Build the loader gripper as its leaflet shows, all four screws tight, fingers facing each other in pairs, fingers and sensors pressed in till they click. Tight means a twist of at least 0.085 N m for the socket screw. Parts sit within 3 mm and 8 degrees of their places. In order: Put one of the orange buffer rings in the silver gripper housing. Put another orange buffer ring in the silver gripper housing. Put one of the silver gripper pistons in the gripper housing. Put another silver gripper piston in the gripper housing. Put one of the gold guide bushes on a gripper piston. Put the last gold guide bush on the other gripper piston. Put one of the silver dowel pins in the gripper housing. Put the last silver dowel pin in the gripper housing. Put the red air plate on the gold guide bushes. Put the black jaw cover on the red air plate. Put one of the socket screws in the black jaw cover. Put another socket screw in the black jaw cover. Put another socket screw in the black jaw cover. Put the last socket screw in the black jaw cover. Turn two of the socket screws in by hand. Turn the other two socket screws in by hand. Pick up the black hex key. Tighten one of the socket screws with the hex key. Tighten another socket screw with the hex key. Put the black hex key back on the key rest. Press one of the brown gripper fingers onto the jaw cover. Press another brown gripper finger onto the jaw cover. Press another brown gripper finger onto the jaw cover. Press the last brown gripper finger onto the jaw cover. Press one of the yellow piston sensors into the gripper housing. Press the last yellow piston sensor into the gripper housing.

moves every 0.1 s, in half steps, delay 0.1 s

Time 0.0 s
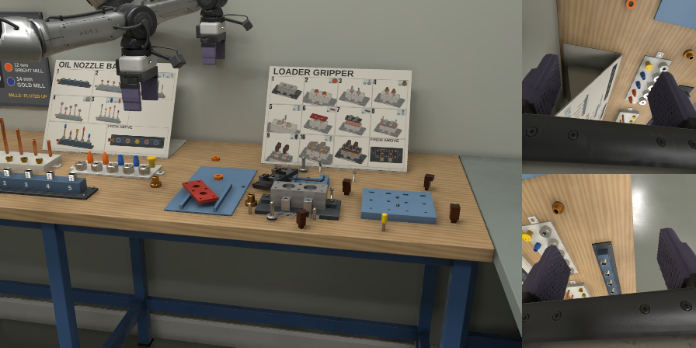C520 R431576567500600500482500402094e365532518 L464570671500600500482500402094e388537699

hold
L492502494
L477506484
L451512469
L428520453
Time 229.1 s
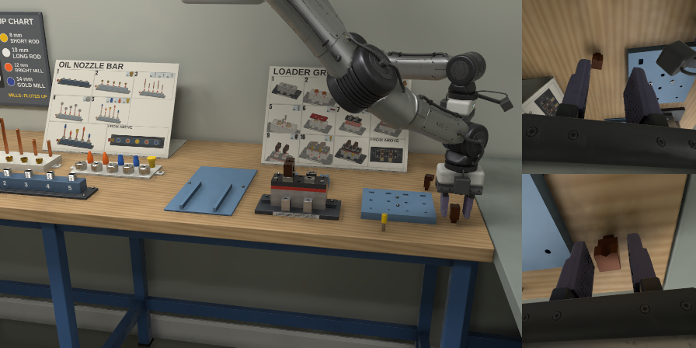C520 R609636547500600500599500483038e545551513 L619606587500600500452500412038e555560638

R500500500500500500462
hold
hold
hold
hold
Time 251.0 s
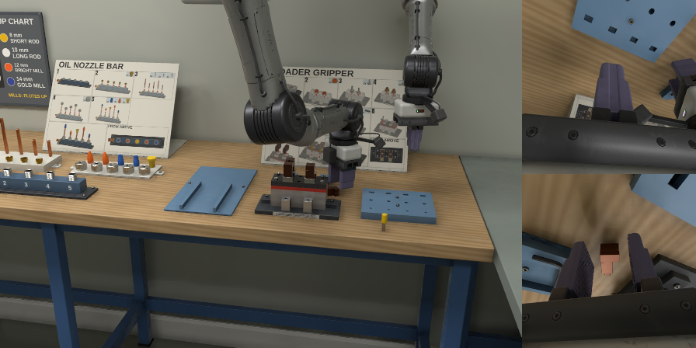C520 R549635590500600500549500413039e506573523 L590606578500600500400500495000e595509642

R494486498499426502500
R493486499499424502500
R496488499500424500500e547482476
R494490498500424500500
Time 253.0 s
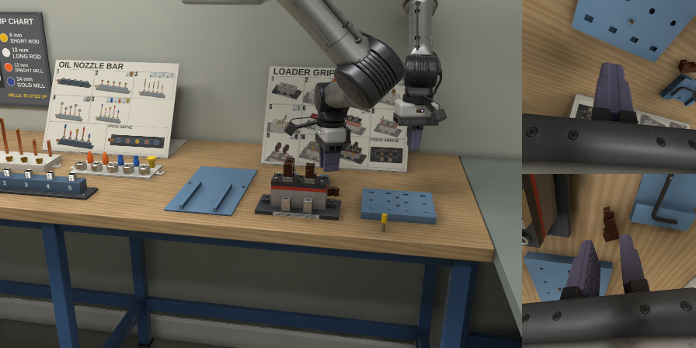C520 R541623588500600500478500598024e548548513 L590606578500600500400500495000e595509642

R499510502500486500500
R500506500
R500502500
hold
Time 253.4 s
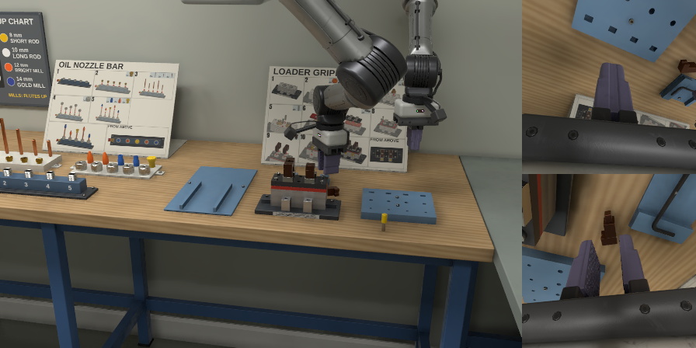C520 R541625588500600500469500595024e550547514 L590606578500600500400500495000e595509642

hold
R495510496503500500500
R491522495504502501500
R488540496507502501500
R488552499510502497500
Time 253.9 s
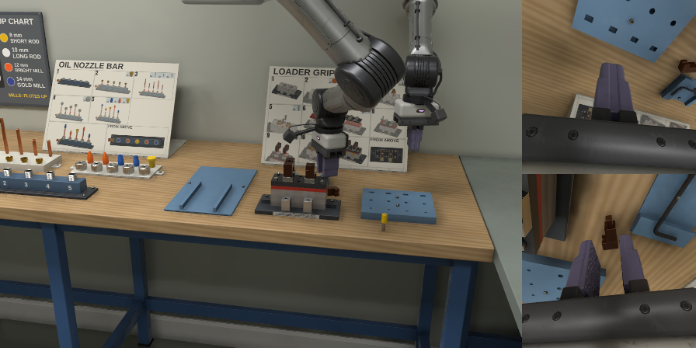C520 R540628588500600501470499595024e548549513 L590606578500600500400500495000e595509642

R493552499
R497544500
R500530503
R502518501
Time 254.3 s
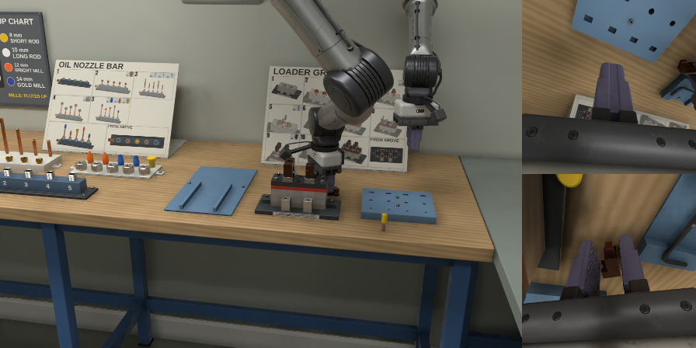C520 R538638588501600505470495595024e543553514 L590606578500600500400500495000e595509642

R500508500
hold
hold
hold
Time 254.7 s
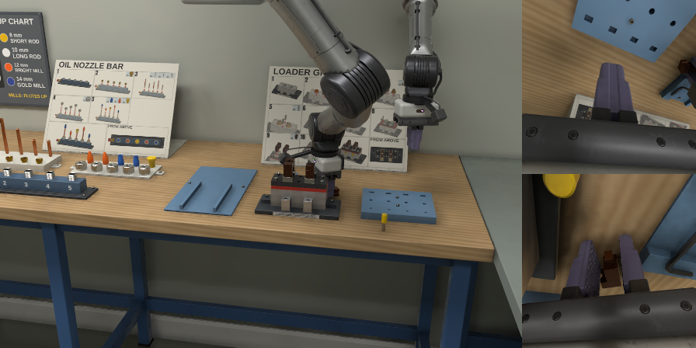C520 R538641588501600505470495595024e543554515 L590606578500600500400500495000e595509642

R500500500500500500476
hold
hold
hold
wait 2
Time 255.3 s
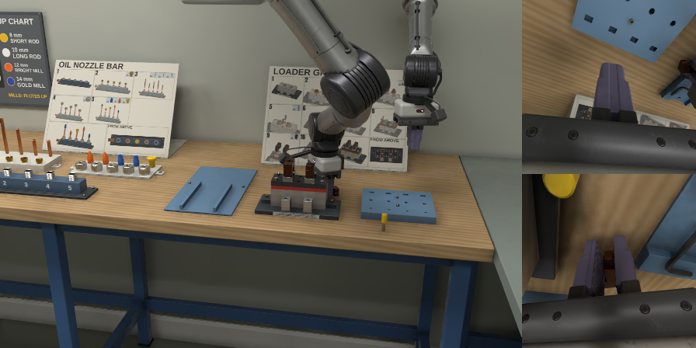C520 R538641588501600505470495595014e543554515 L590606578500600500400500495000e595509642

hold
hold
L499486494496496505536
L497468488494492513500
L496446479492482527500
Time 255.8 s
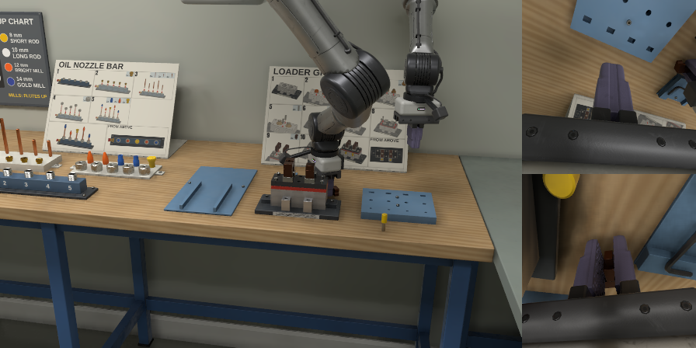C520 R538641588501600505470495595013e543554515 L590604577497600498400497493000e595509643

L495430471486472540500
L494416465485464552500
L490414461487464558500
L481440460490472548500e496512505
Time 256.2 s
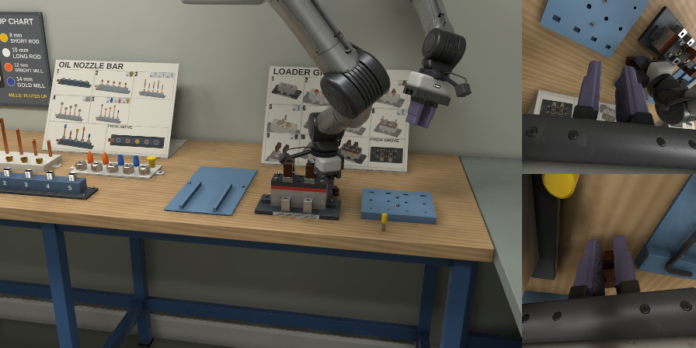C520 R538641588501600505470495595013e543554515 L589588571467593485410465473024e595506649

L474472462494482533500e496516489
L475502473498490519500
R500498500 L482518488
R500486500 L490516497
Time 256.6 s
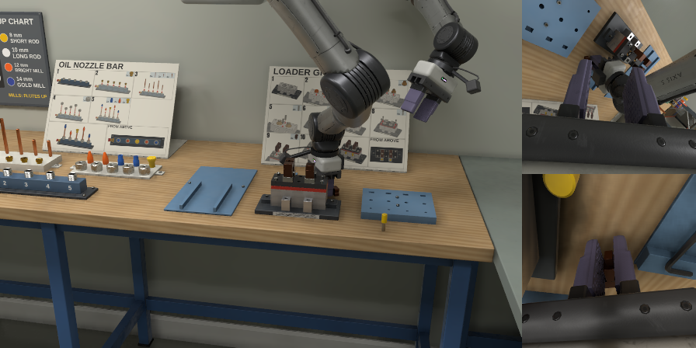C520 R538641588501600505470495595013e543554515 L584583564450584477424445465036e594510648

R504472495501500498500
R521452483504500488500
R541436471510498475500
R559430457515494461500
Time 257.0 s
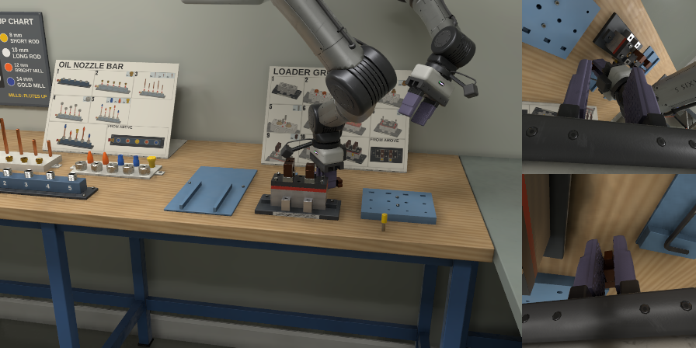C520 R541633586508599508470495595013e545551511 L583584564450584477424445465036e594511647

R573428446520494449500
R583428440522494441500
R586428440521494438500
R584426442518494438500
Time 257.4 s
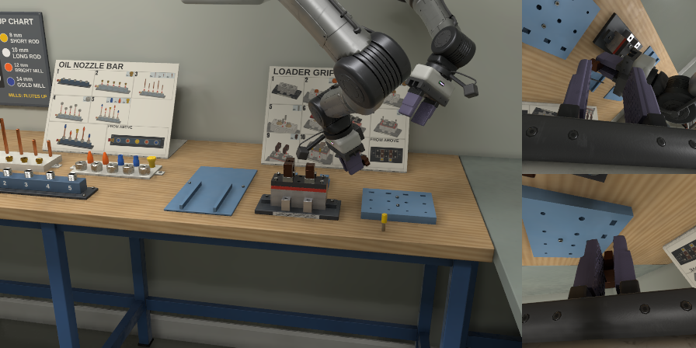C520 R557617574544587523463494593013e546543492 L583584564450584477424445465036e594511648

R582428442517496442500
R568440449514496453500e479472440
R555450457510496465500
R538466471506498479500
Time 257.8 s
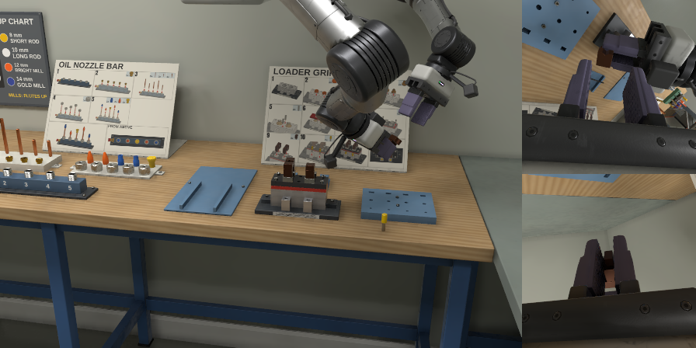C520 R573603562572561534458499591013e541537476 L583584564450584477424445465036e594511648

R525480481503500490500
R512490491
hold
hold
